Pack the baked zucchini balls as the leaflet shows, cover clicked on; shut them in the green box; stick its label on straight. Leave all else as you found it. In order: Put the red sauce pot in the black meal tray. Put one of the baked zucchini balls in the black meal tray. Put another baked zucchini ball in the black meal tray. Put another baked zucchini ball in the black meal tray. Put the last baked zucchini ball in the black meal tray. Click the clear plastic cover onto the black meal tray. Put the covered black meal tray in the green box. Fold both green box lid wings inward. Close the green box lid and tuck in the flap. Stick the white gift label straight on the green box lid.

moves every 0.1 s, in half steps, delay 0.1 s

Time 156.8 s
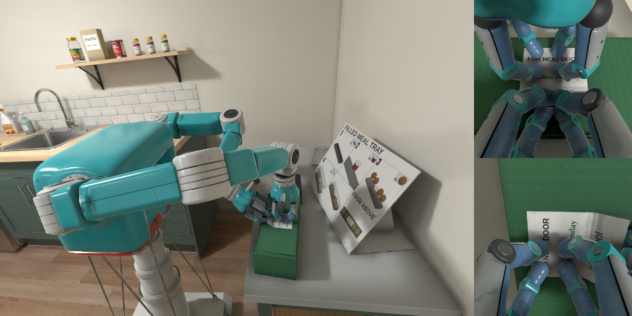C525 R527624396501600501450500587017t500485623i515500623m500515623r485500623e480552343 L514623398578559479522443421000t500506622i506500622m500494622r494500622e489568475

Ri501500500r500500501 Lt501478483i467500468m501533468r532503470
Lt500488492i481500486m501519486r519502487
Ri502500500r499500501 L500490498t500501500i499500500m500501500r501500500
Ri501500500 L500488498t500502500i501500500m500499500r499500500
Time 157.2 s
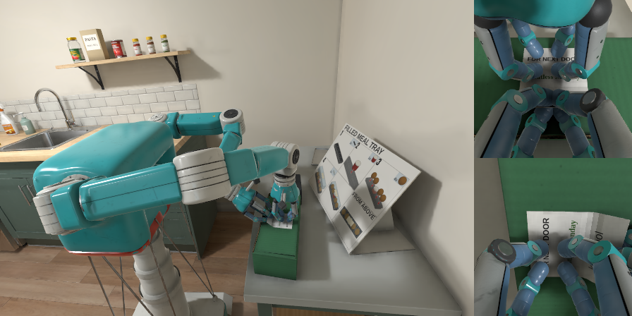C525 R527624396500600501450500587017t500485623i515500623m500515623r485500623e480553343 L514623397578559479522443421000t500506622i506500622m500494622r494500622e489568475

L500488498t500503500i502500500m500497500r498500500
Rt500498501 L500492500t500503499i503500499m500497499r497500499
L500492502t500508500i508500499m500492499r492500499
L500492500t500517501i518500500m500481500r482500500
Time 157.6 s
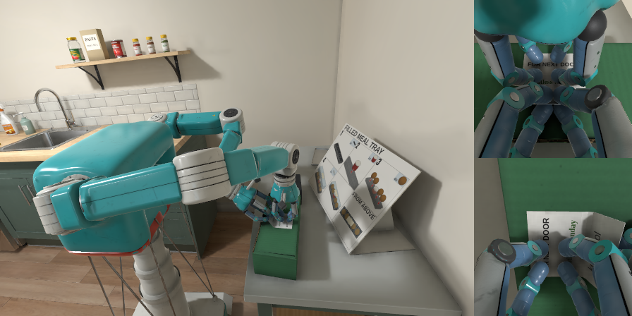C525 R527624396501600501450500587017t500485623i516500623m500516623r485500623e480553343 L515622397578559479522443421007t500510622i510500622m500490622r489500623e489567475

L500490498t500518501i519500501m500476500r476500499
L498490496i514500501m500483501r476500499
Rt500498502r498500501 L500490496t500512502i513500502m500493501r480500499
Rr497500502 L502490496t500513502i513500502m500498501r485500499
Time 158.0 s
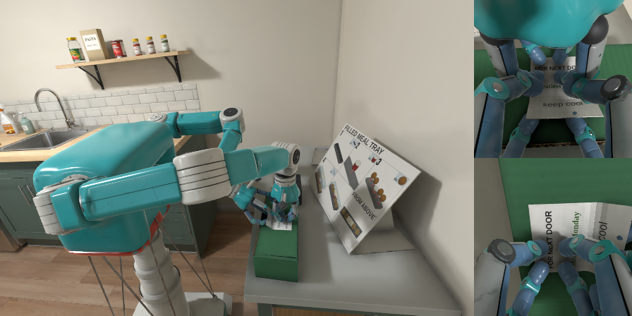C525 R527623395500600501450500587018t500485623i516500623m500516623r485500623e480553343 L515621397578559479522443421037t500521621i521500621m500471622r472500621e489566475

Ri499500500 L502490496t500514503i514500502r487500501
Rr498500501 L502488496t500516503i515500502
Ri498500500 L500488498t500517504i516500502m500501500r491500502
L494488499t500518504i517500502r493500502
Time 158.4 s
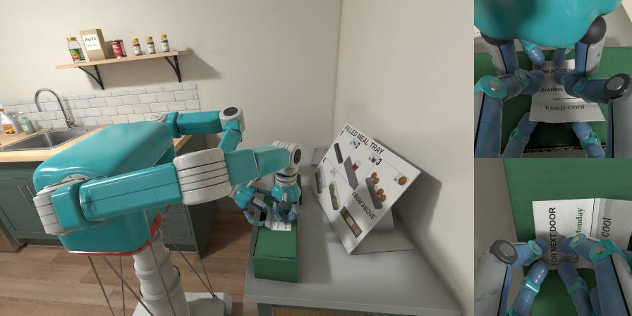C525 R528623395499600501450499587018t500485624i517500623m500516623r484500624e480553343 L515620397578559479522443421040t500523620i524500622m500469623r465500621e489566475

Ri497500500m500499500r499500500 L490490503t500519504i517500502r496500502
Rt500498500 L490492501i514500502r500500502
L494492499t500515503r507500501
L498494500i506500502r509500500
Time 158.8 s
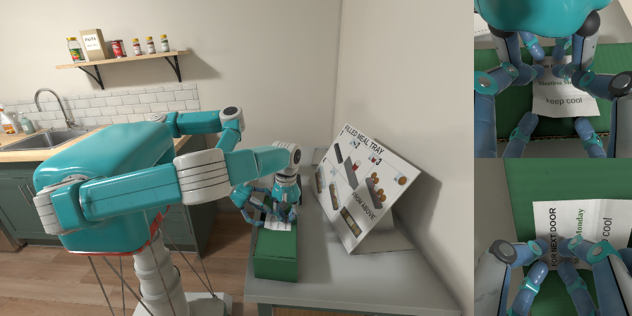C525 R527623395500600501450499586017t500484623i515500623m500515623r484500623e480553343 L513619398578559479522443421048t500531623i536500623m500470623r461500624e489565476

Li503500501r508500499
Rt500498501 Lt500509502i500500501
Ri503500500 Lt500501501i498500500r503500500
Rm500501500 Lt500497500i498500500
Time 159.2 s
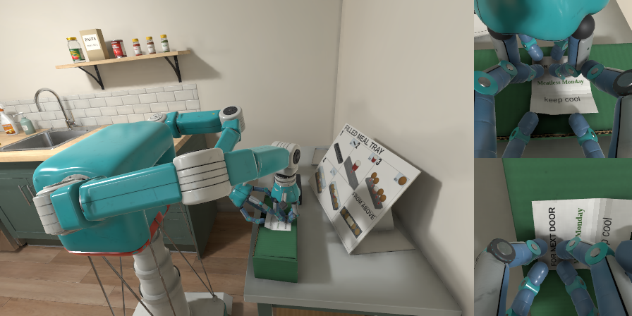C525 R527623395500600501450500587017t500484623i513500623m500514623r484500623e480553343 L512618398578558479521443421058t500542625i537500624m500470623r469500623e489565475

Ri503500500m500502500 Lt500495500i497500500
Ri504500501 Lt500494499i495500499
Rm500501500 Lt500493499i495500499
Ri505500501 L502500504t500491499i496500499
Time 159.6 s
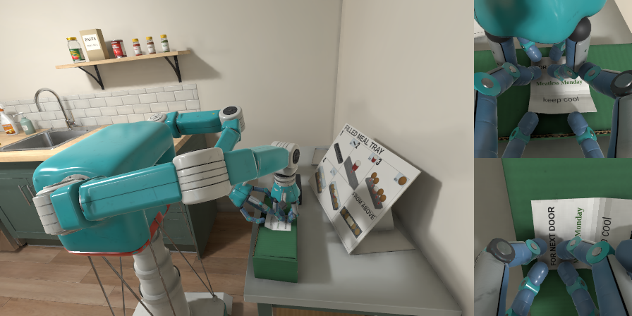C525 R527623396501600500450500587019t500483623i513500622m500516623r484500623e480553343 L512618397578558478521443421055t500539625i533500624m500470623r470500623e489565475

Ri505500501 L495496508t500490499
Rt500501500 L491492509t500490498i498500500
Ri505500501 L495494508t500490498i499500500
Ri502500501
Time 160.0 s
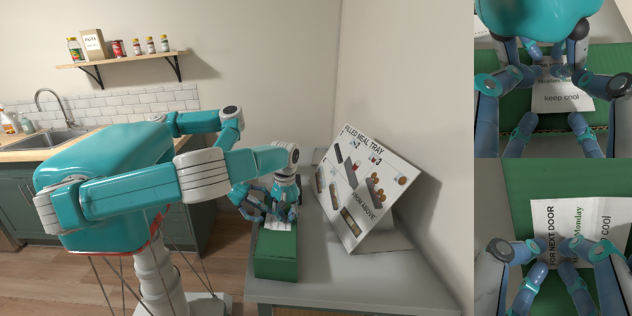C525 R527623396501600500450500587019t500483623i517500623m500516623r484500623e480552344 L511617398578558479521443421046t500529623i530500623m500470623r470500623e489564476

Ri499500500 L498498500t500501500
Rt500502500
Ri497500499
hold
Rt500494500i505500500m500506500r493500500 L497492508t500501500e500488504
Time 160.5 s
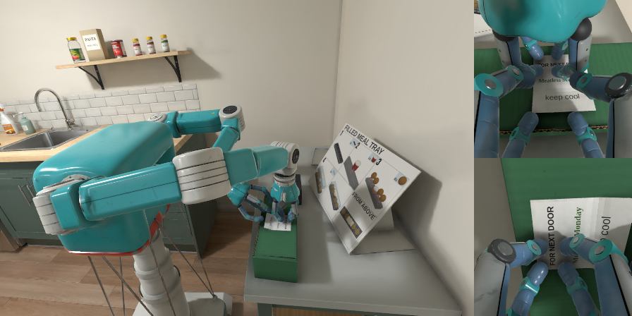C525 R527623396501600500450500587018t500484623i516500623m500516623r484500623e480552343 L511617398578559479522443421045t500529623i530500623m500470623r470500623e489564476

R496506500t500483500i514500500m500515500r483500500 L493476529
R496502500t500472499i522500500m500522500r471500499 L492458555
R500494500t500467499i525500500m500521500r467500498 L501448581
R498486498t500473498i517500500r473500498 L513444596
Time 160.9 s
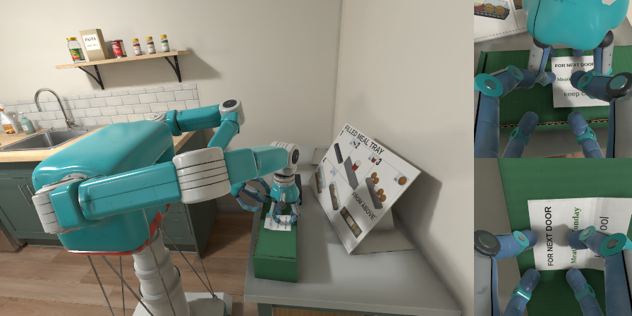C525 R527624396500600500450500587052t500465623i531500623m500531623r468500622e480552343 L510611407578558479521443421046t500530623i530500623m500470623r470500623e490560482

R483478494500498500500t500494500i508500500r487500499 L519444603
R469480488500496500500t500506501i502500500r502500501 L517448597e474458610
R463492486500496500500t500509502r508500502 L514456576
R467506486t500506501r508500502 L510468555
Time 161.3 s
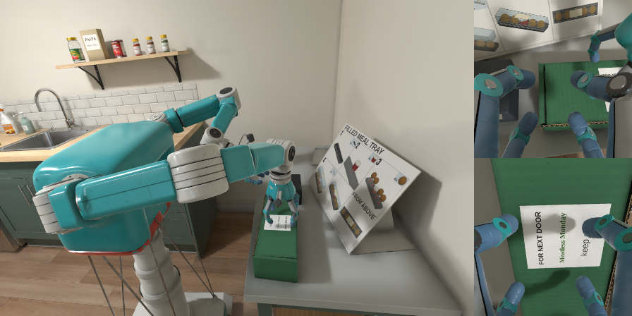C525 R523621394500600500448500586073t500454622i542500623m500541623r451500622e479550340 L514600428578558479521443421046t500530623i530500623m500470623r470500623e486551506

R481514494500498500500 L505482527
R492518499r503500500
R496512502 L498498500
R498504500r501500500
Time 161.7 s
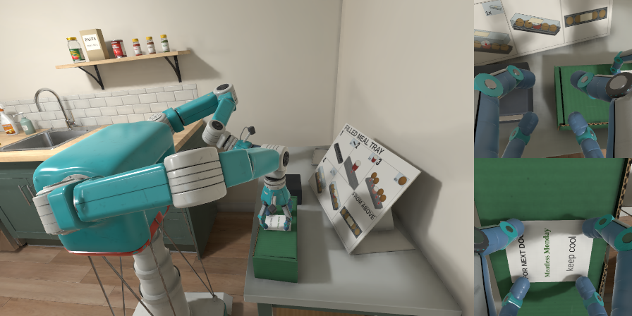C525 R520624393500600501447500585070t500458623i542500623m500542623r458500623e478549337 L515597433578559479521443421046t500530623i530500623m500470623r470500623e483548514

hold
Rr501500501
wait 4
Rr501500501
hold
hold
R491472491
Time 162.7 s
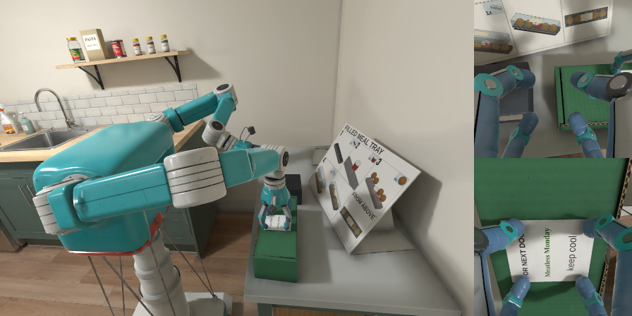C525 R520624393501600501447500585070t500458623i542500623m500542623r458500623e478549337 L515597433578559479522443421046t500530623i530500623m500470623r470500623e483548514

R482440478
R468418460
R454412445r500500499
R447412432
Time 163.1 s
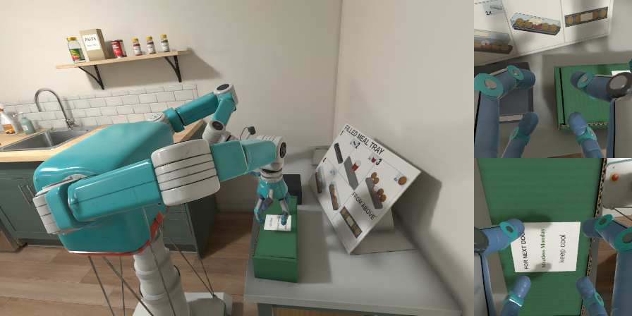C525 R516613388500600501447500585070t500458623i542500623m500542623r459500624e475543331 L515597433578559479522443421046t500530623i530500623m500470623r470500623e483548514

R444418427
R449428434r499500500
R458440447
R473464469
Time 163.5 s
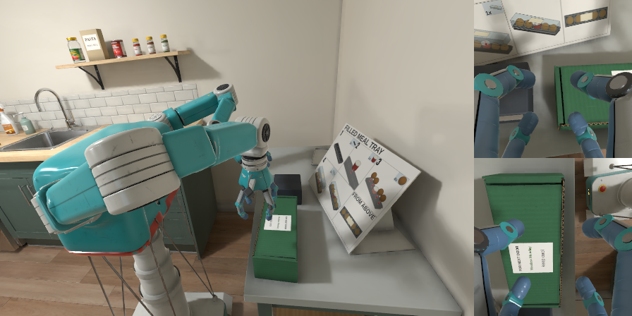C525 R505596373500600501447500585070t500458623i542500623m500542623r459500623e464533314 L515597433578559479522443421046t500530623i530500623m500470623r470500623e483548514

R489484487e487488492
hold
hold
hold
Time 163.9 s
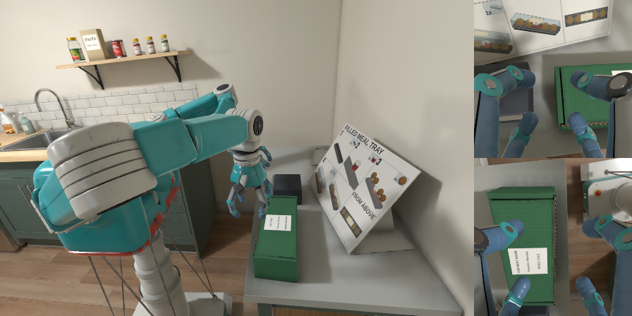C525 R501591369500600501447499585070t500458623i542500623m500542623r458500623e459530310 L515597433578559479522443421046t500530623i530500623m500470623r470500623e483548514

hold
hold
hold
hold
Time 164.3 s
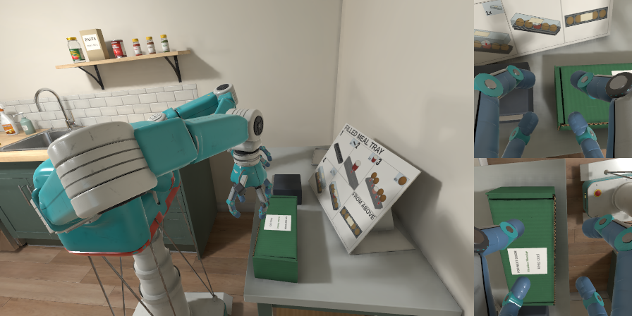C525 R501591369500600500447499585070t500458623i542500623m500542623r458500623e459530310 L515597433578559479522443421046t500530623i530500623m500470623r470500623e483548514

hold
hold
hold
hold
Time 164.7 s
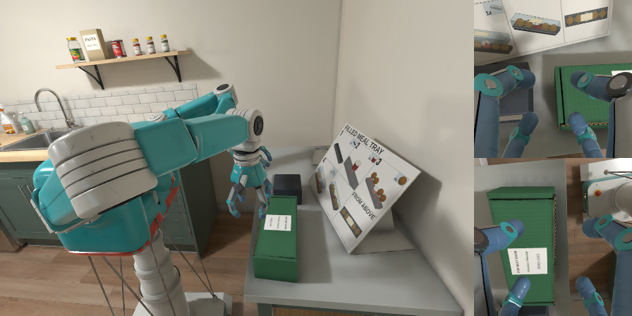C525 R501591369500600500447499585070t500458623i542500623m500542623r458500623e459530310 L515597433578559479522443421046t500530623i530500623m500470623r470500623e483548514

done
